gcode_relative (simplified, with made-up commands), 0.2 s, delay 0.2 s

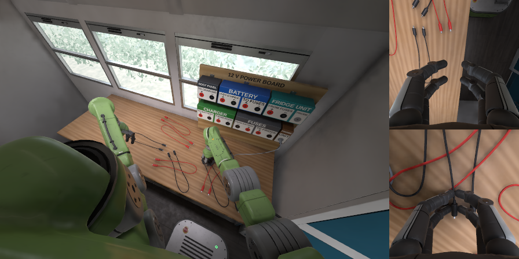R 512 101 18, -9 -9 -99, -68 73 0, 0, tips 18 -6 147, 18 9 147, -18 14 147, -18 -13 147. L 325 526 223, 0 0 -100, -100 -2 0, 26, tips 18 21 147, 18 -21 147, -18 -21 147, -18 21 147. Base. Camera 103 33 817, 59 26 -76, 40 -92 0

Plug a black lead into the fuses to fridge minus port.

T1 G91 G1 X-0.2 Y0.0 Z-2.4 A0.7 B-0.8 C0.0 S0.0
T1 M100 (index) 0.0 -3.4 -0.2
T2 G91 G1 X0.0 Y0.0 Z0.0 A0.0 B0.0 C0.0 S25.7
